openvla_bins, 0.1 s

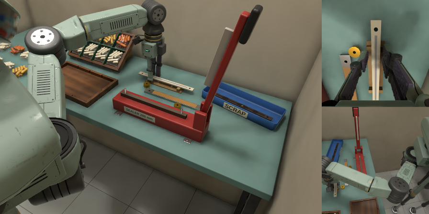R -31 -132 1008, -2 77 64, 48 -55 68, 29. Base. Camera 577, 3 -77 -64

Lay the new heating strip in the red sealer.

128 128 128 128 128 128 25 128 128 128
